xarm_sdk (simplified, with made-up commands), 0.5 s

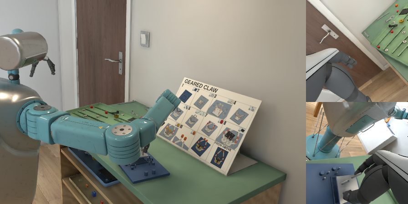R 433 -379 67, 2 2 -100, -38 93 1, 29, tips 16 16 125, 16 75 125, 6 45 62. L 491 392 205, 0 0 -100, -99 15 0, 96, tips 15 12 123, 21 -106 124, 4 -106 125. Base. Camera -318 -1095 574, 72 62 -30, 66 -75 5
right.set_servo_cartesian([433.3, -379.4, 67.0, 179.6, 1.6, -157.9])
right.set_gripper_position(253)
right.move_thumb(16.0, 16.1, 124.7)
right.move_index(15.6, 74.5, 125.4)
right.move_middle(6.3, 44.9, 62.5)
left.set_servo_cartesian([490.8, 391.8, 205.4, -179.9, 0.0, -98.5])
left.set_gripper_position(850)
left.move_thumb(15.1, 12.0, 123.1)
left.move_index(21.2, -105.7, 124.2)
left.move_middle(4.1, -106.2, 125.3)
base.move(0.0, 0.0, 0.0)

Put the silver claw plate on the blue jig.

right.set_servo_cartesian([433.6, -379.5, 48.1, 179.8, 1.6, -157.7])
right.set_gripper_position(117)
right.move_thumb(18.3, 44.6, 118.3)
right.move_index(18.6, 48.2, 117.6)
right.move_middle(6.3, 44.9, 62.4)
left.set_servo_cartesian([490.7, 391.8, 205.4, -179.9, 0.0, -98.5])
base.move(0.2, -0.2, 0.0)
